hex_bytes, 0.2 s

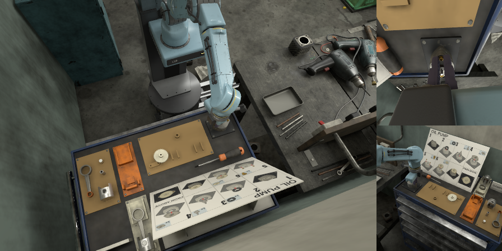R 133 828 376, -1 100 -1, -49 0 87, 8. Base. Camera 874, 2 91 41, 100 -3 0

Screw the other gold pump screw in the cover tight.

80F84D7FF800800800FFF801802803
